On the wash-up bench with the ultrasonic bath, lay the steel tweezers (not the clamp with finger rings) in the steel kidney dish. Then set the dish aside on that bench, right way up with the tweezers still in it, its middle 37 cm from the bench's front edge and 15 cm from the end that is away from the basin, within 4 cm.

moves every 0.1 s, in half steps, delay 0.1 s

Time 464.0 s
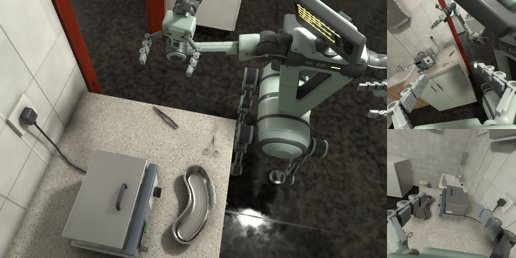C560 R491646379475524406403498525116e498711463 L645674381403522511516523596116e734740377

hold
R500518504504498500500
R498544511509494501500
R497560515516488501500
R497562515523484501500
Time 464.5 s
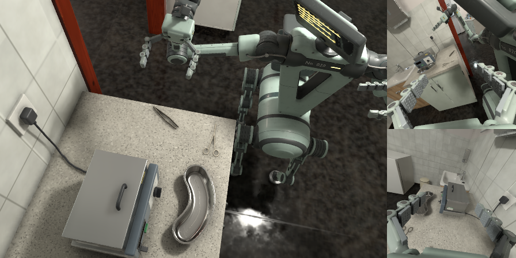C560 R491652380478528407403497522116e498715462 L645674381403522511516523596116e735740377

R497558515528482501500
R497558515531480501500
R497560515532480502500
R497558515531480503460
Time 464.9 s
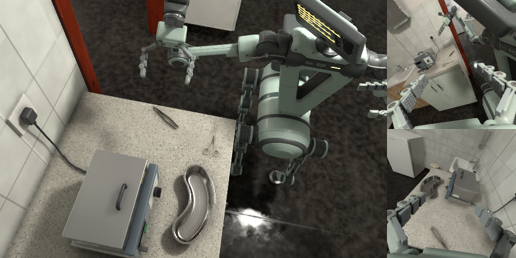C560 R490665384491547412400493507116e499718462 L645674381403522511516523596116e735740377

R497558515529480502460
R497558515531482501460e499488521
R497558515531482501500e499482528
R499556516529480502500e498480525
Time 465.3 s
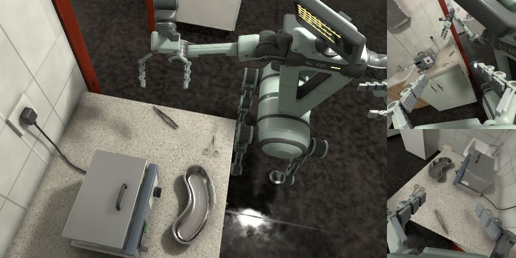C560 R490678387502566425401492490114e499717465 L645674381403522511516523596116e734740377

R497556515529480502460e499482521
R497556515529482502460e499480521
R497556515529482502500e498478518
R499558513529480502500
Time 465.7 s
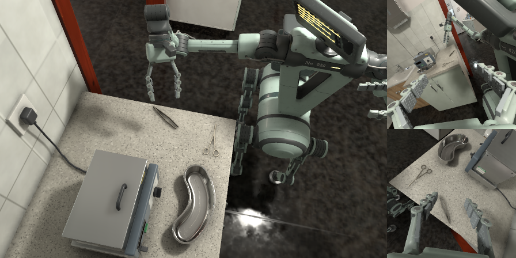C560 R490691391511581442404494473062e499713470 L645674381403522511516523596116e734740377

R499566509528482501500
R500578507525484502500e504506512
R502580504518490502500e508514522
R504572498e511518531
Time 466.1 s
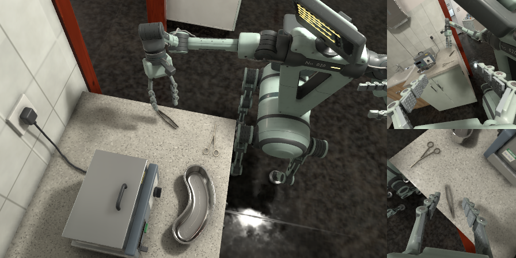C560 R490706393517590461408500460058e499711472 L645674381403522511516523596116e735740377

R502548497e509510527
R501520498e505502515
Re501498506
hold
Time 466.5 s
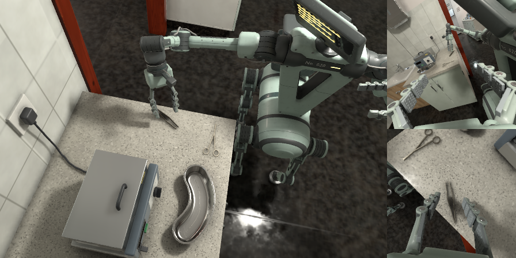C560 R490715392517591462408500460058e501714477 L645674381403522511516523596116e735740377

hold
R500518496500496500500
R504536491500494500500
R505536492500496500500
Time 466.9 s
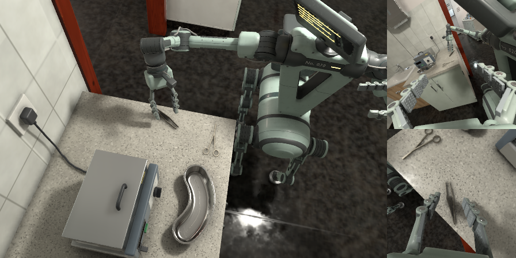C560 R490718391517591463409500458058e501714477 L645674381403522511516523596116e734740377

R503526495
R502514497
R501504498
hold
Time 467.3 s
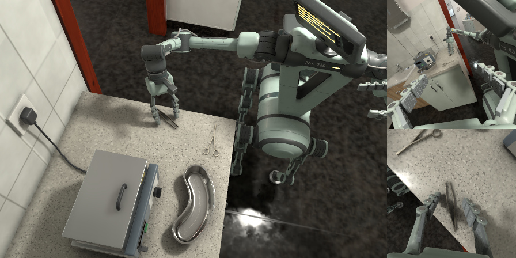C560 R491722390518591463410500457058e502716479 L645674381403522511516523596116e734740377

R500498500500500500460
R500500500500500500460
R500500500500500500460
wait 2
R500500500500500500460
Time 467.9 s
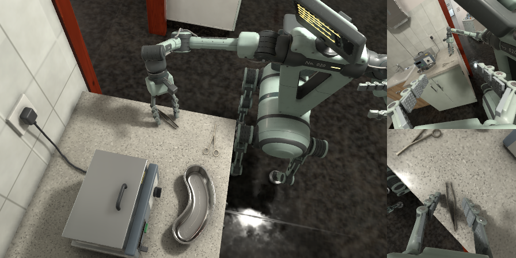C560 R491722390518591463410500457054e502716479 L645674381403522511516523596116e734740377

R500500500500500500460
R500500500500500500470
hold
hold
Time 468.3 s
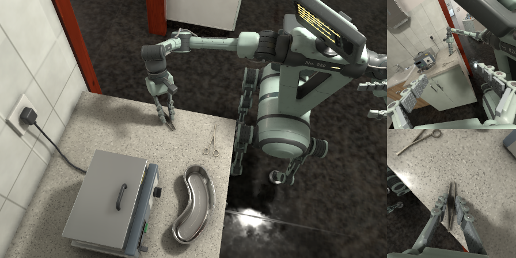C560 R491722390518591463410500457020e502716479 L645674381403522511516523596116e734740377

R500496500
R499478497
R502458494
R505450489
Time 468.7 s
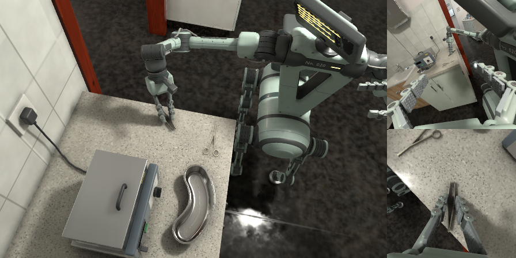C560 R491720390518591463410500457019e501715478 L645674381403522511516523596116e734740377

R505452484
R503470488
hold
hold
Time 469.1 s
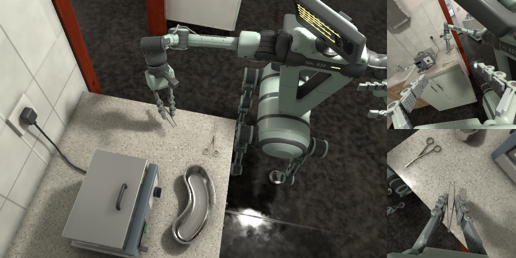C560 R492711387518591463410500457019e499708474 L645674381403522511516523596116e734740377

hold
R514496471
R527490439500504500500
R535488420500512500500
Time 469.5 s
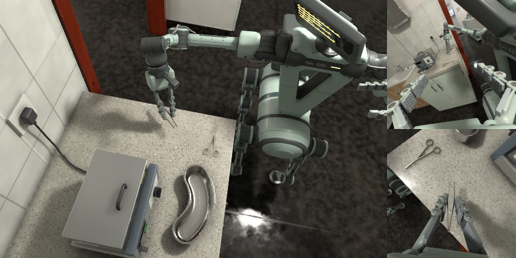C560 R493711385518591462410500457019e499707473 L645674381403522511516523596116e735740377

R539488413498522499500
R540490409498530499500
R538492408497534501500
R538494408497534501500
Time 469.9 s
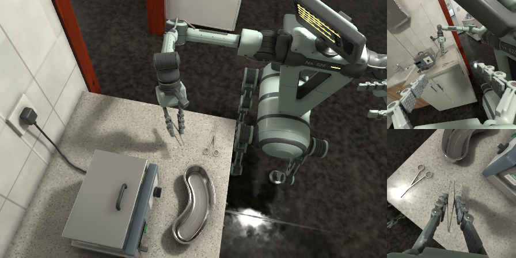C560 R501708366512591461404501471019e496691466 L645674381403522511516523596116e735740377

R538494408497534501500e507426438
R538494408497534501500e512430429
R538496408497534501500e519432426
R538494408498534499500e526434419
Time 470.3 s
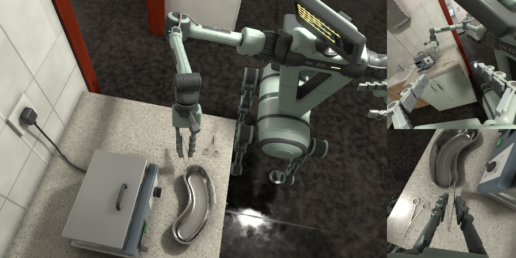C560 R509707346501591459400500496019e498674452 L645674381403522511516523596116e735740377

R538494408498532499500
R538496408497528501500
R536498411497524501500
R528502420497514501500
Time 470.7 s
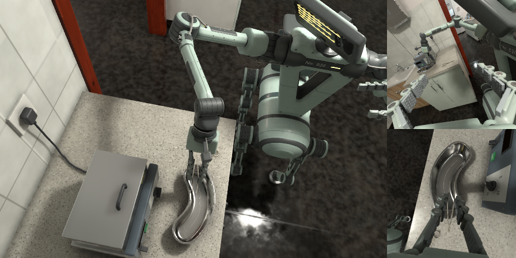C560 R517706326492591460402500520019e505660433 L645674381403522511516523596116e735740377

R521504435
R511504464
R503500488
hold
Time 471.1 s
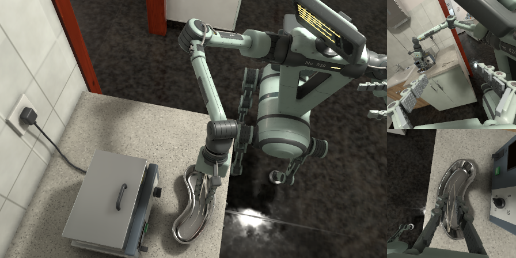C560 R522707312489591460403500526019e512655420 L645674381403522511516523596116e735740377

hold
hold
R498524489e499514487
R495548478
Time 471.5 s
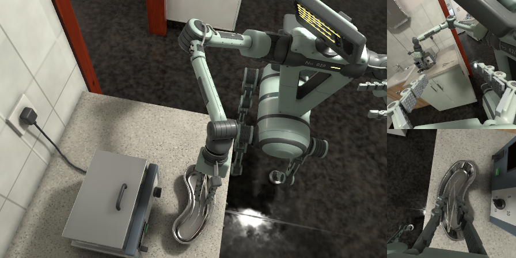C560 R522707312489591459403500526019e512655420 L645674381403522511516523596116e735740377

R494558480
R497552486500498500500
R498538492
R498526496500500500510
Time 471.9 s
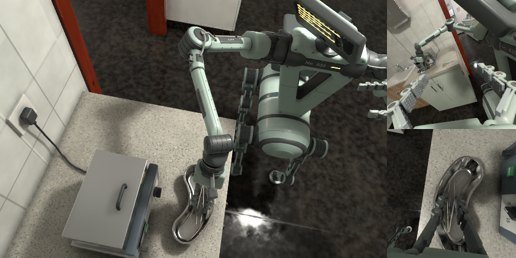C560 R521719308490591460403500525019e512659416 L645674381403522511516523596116e735740377

R500512500500500500506
hold
hold
R500496500
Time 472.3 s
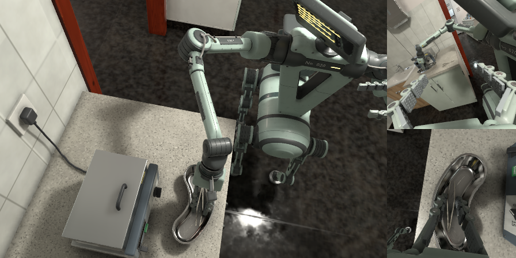C560 R521721308490591460403500525025e512660416 L645674381403522511516523596116e735740377

R501478506498498499500
R502458511497496501540
R503450521496490502540
R504458524494488501540e484500532
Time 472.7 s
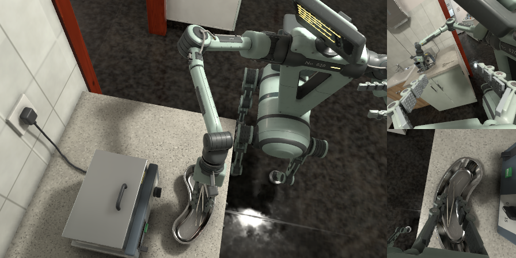C560 R521715309490590458403500522025e511659418 L645674381403522511516523596116e735740377

R502476516497492501540e487506520
R501492506500498500540
R503500499500500500540
R501500498500500500540
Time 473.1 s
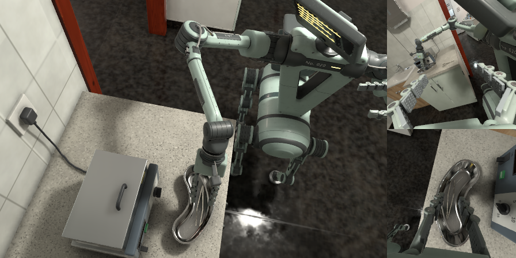C560 R522711312492590456402500518045e509659423 L645674381403522511516523596116e735740377

R498500499500500500540
R500500500500500500540
hold
R500500500
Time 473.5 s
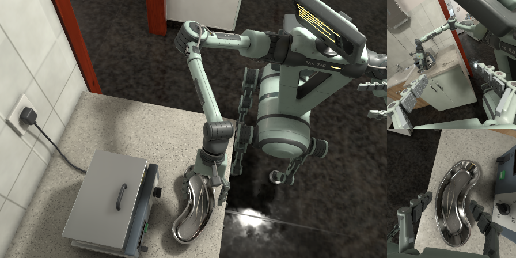C560 R522711312492589456402500518100e509659422 L645674381403522511516523596116e734740377

hold
hold
hold
R498518492
R498534484500502500500
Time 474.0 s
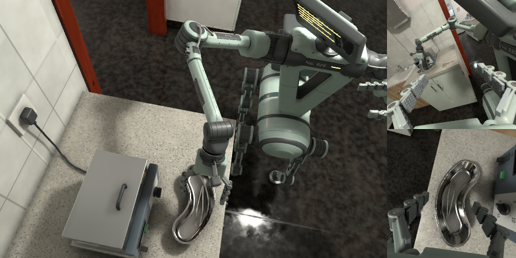C560 R522711312492589456402500518105e509659422 L645674381403522511516523596116e735740377

R498540484
R498532489
R499518494
R499506497
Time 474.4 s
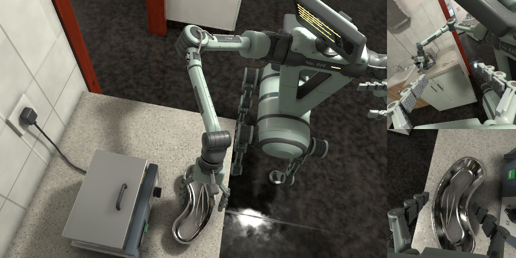C560 R521719309491590456402500519105e510660419 L645674381403522511516523596116e735740377

hold
R500500500500500500460
R500500500500500500460
R500500500500500500460
hold
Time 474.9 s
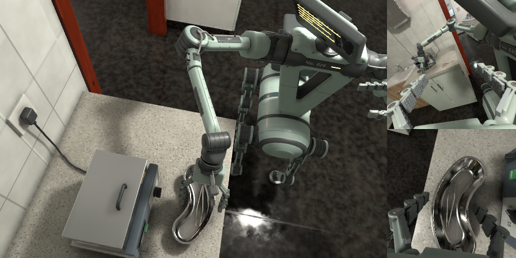C560 R521719309491589456402500519102e510661419 L645674381403522511516523596116e735740377

R500498500500500500460
R500498500500500500460
R500500500500500500490
R500500500500500500490
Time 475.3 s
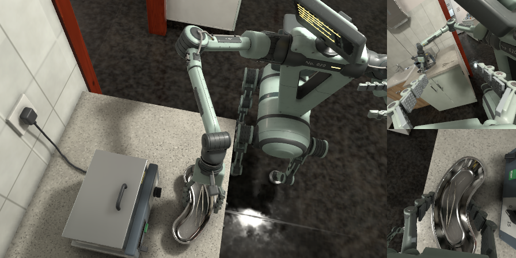C560 R521719309492589456402500519082e510661419 L645674381403522511516523596116e735740377

R500496500500500500490
R501482503
R501466506
R504458512
